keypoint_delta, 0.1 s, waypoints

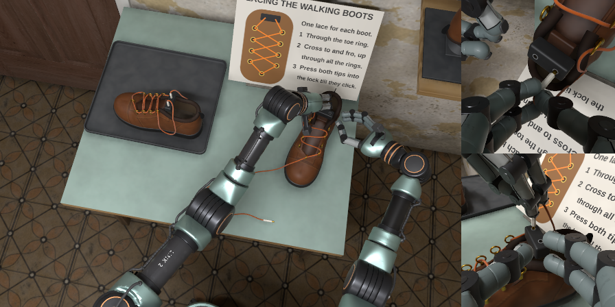R 324 1206 567, -64 32 70, 71 -9 69, 8, tips 0 -13 146, 12 12 147, -12 12 147. L 264 1193 617, 57 72 39, -82 55 17, 0, tips 0 5 145, 12 -5 147, -12 -4 146. Base. Camera 2144, 1 93 36, 100 -1 0

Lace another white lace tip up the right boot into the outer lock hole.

R500499501498503497505502503t500500500i500500500m500499499 L501503501495504500503499498t500488494i500512495m500510496 B500500500
